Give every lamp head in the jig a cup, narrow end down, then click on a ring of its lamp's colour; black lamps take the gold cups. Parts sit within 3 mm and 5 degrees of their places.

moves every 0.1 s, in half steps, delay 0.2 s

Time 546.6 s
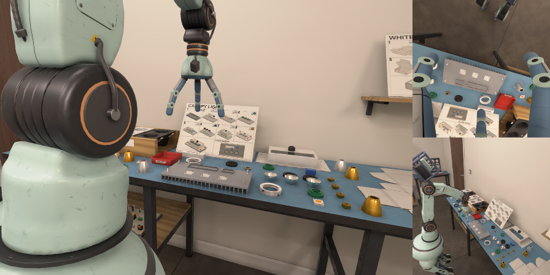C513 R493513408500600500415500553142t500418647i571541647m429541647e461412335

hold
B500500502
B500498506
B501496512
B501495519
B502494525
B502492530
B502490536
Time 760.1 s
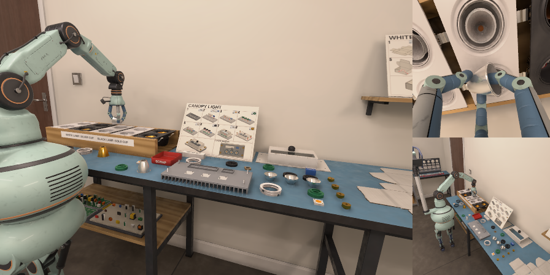C513 R371548575500600500456500590027t500476646i514508643m479513646e347447500

hold
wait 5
R499502497
R496506491
R492512483
R488514481
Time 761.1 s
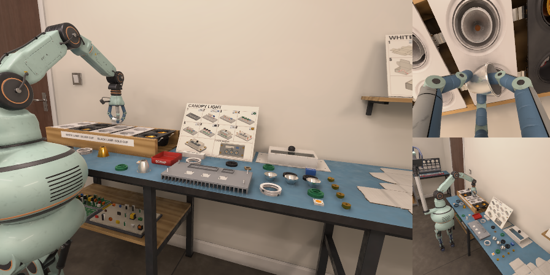C513 R370549576500600500458500591027t500476646i514508643m479513646e346448501

R489516484
R493516489
R498512496
R500506500t500505498m504494498
R500504500t500502499m501498499
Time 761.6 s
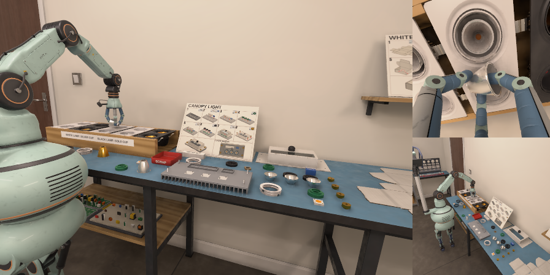C513 R368552572500600500458500591027t500476646i514508643m479513646e345446499

Rt500499500i501501500m499500500
Rt500497500i503502500m497501500
Rt500495500i505503500m496502500
Rt500483500i518510503m485508500
Rt500483500i520511503
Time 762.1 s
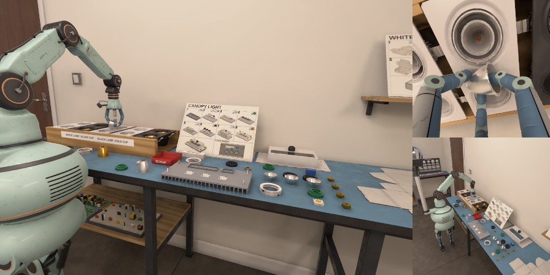C513 R368553571500600500458500591031t500474646i515509643m477514646e345446500

Rt500489500i517509502
Ri509505501
Rt500499500
R500498500i502501500
R500490500
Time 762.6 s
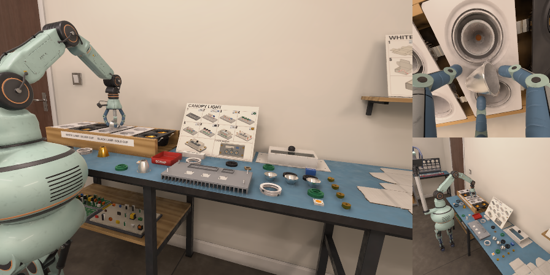C513 R368553571500600500458500591069t500457647i536520646m462522647e345446500

R500480500i501501500
R500462500
R500448500
R500452500
R500466500
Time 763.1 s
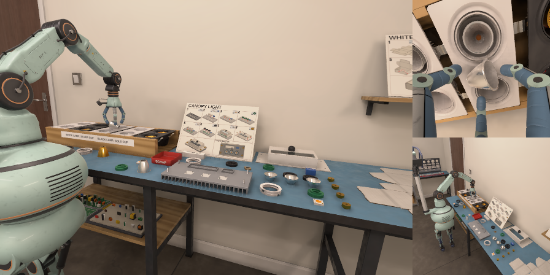C513 R368549572500600500458500591072t500456647i538522646m462522647e345444498

R500482500500496500500
R498494499500490500500
R497498501500480500500
R494498501500470500500
R493500500500466500500
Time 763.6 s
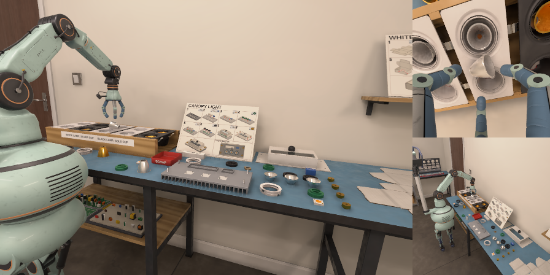C513 R368541571500600500455500589072t500456647i538522646m462522647e344441495

R493500500500464500500
R494498501500464500500
R494498501500462500500
R494498501500462500500
R493498500500464500500
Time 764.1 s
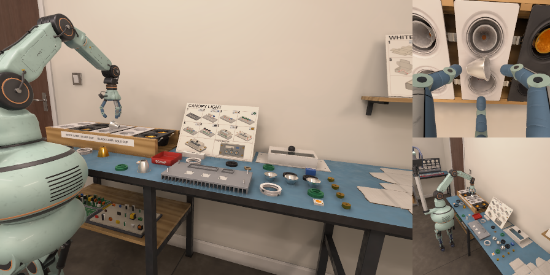C513 R366540572500600500429500570072t500456647i538522646m462522647e343441495

R493498500500464500500
R494498501500462500500
R494498501500462500500
R496498500500464500500
R496498500500466500500
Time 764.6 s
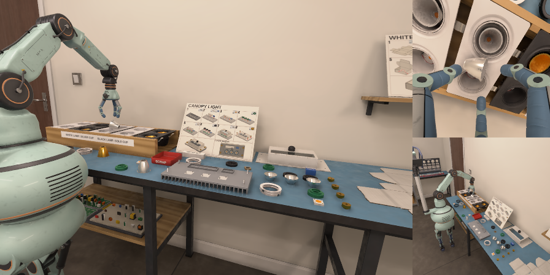C513 R364540572500600500409500541072t500456647i538522646m462522647e342441495

R494500501500470500500
R494500501500476500500
R497500501500486500500
R497500501500494496500
R496502500499498490500
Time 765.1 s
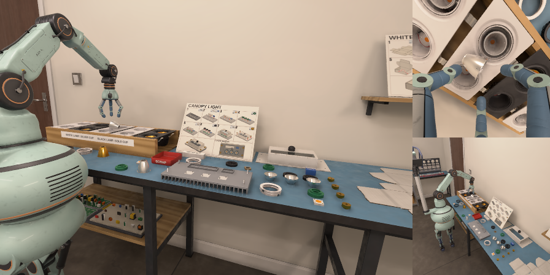C513 R363540572500600500401501512072t500456647i538522646m462522647e342441495

R494506499497500479500
R491508499497500470500
R487508502498500466500
R487508502497500463500
R490510501496500460500
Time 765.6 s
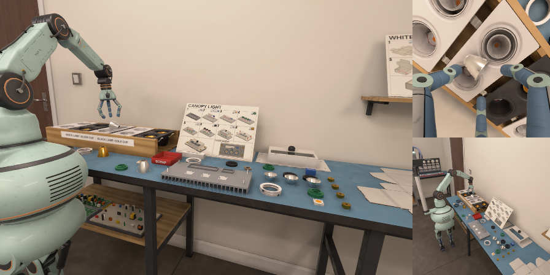C513 R362541572515599499401515509072t500456647i538522646m462522647e337441495

R490510501496500460500
R489510503496500460500
R487510502496500460500
R488512500496500460500
R490512501495500462500
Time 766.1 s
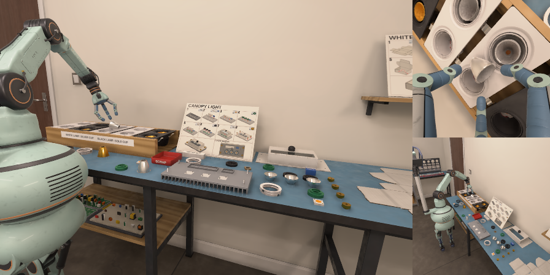C513 R360543572549587496413549508072t500456647i538522646m462522647e326445499

R490510501497500463500
R490510501499500464500
R493506500499500478500
R497504501498500492500
hold
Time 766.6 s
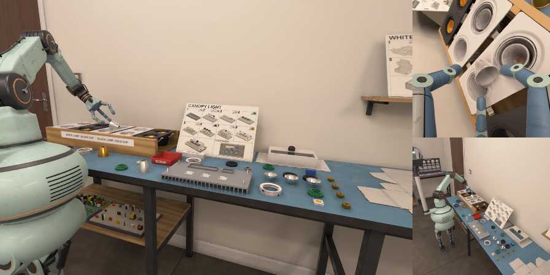C513 R358545572576565493436576506072t500456647i538522646m462522647e317455504

hold
R496504500498500485500
R493510500498500468500
R489512503497500463500
R490510501497500467500
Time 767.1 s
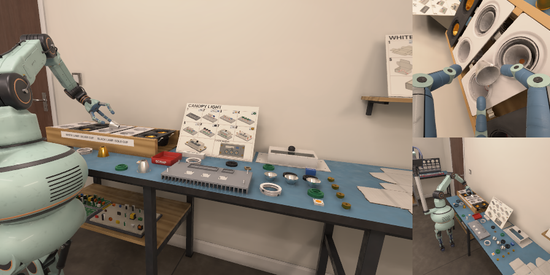C513 R357545572581558492442581505072t500456647i538522646m462522647e315459506

R494508501499500476500
R497504501499500483500
R498502499
hold
hold
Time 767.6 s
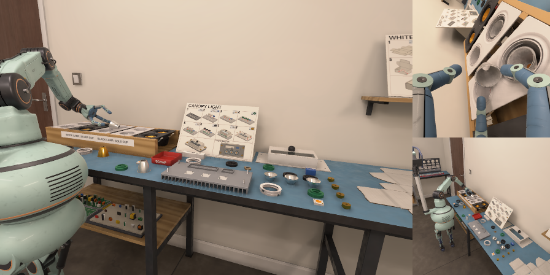C513 R356547573593535491465594503072t500456647i538522646m462522647e309471510

hold
R507506500
R513514498
R523522498
R528526496t500506500i495497500m505497500
R525522497t500512500i490494500m510494500
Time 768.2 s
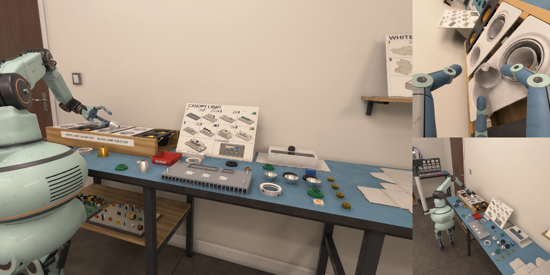C513 R357549572593534491466594503072t500456647i538522646m462522647e310472511

R518514497t500512500i490494500m510494500
R510508499t500512500i490494500m511494500
Rt500501500i499499500m502499500
Rt500501499i494498498m506498498
Rt500504498i491496497m508496497
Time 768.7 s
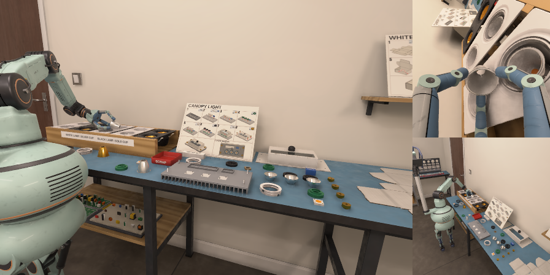C513 R362553572593534491466594503051t500469647i530516647m470517647e312474512

Ri491497497
hold
R500498500
R500494500500500504500i493497498
R500490500501500510500
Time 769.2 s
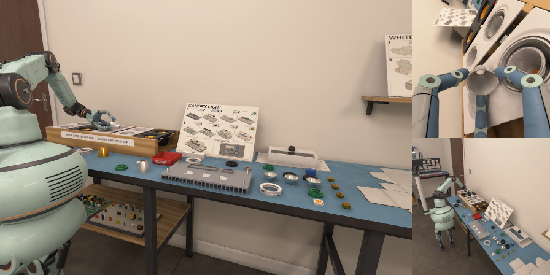C513 R362554572593535491466594503049t500469646i529516646m470516647e312474512

R504484498502500520500
R507478497503500530500
R508478498503500537500
R508482498505500538500
R510484499505500538500
